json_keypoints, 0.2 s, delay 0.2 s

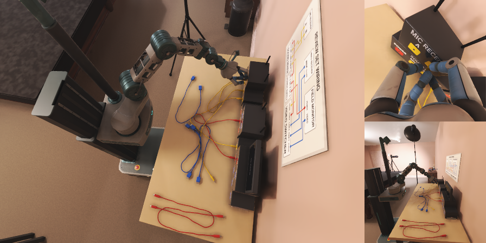R 696 341 105, 73 -5 -68, -7 -100 0, 21, tips 0 -20 159, 27 0 155, 0 19 156, 8 0 143. Base. Camera 506 -336 1064, -13 36 -92, 99 11 -10
{"arm": {"points": [608.3, 348.0, 186.7, 697.7, 361.8, 105.3, 694.7, 321.2, 105.2], "thumb": [0.0, -20.4, 158.9], "index": [26.6, 0.0, 155.1], "middle": [0.0, 19.3, 156.4], "ring": [8.4, 0.0, 142.7]}, "base": [0.0, 0.0, 0.000]}

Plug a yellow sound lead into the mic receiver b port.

{"arm": {"points": [589.3, 346.3, 198.6, 678.4, 360.1, 116.8, 675.2, 319.2, 116.7], "thumb": [0.0, -20.3, 158.9], "index": [35.8, 0.0, 158.9], "middle": [0.0, 19.2, 156.4], "ring": [6.7, 0.0, 143.6]}, "base": [0.2, 0.0, -0.001]}
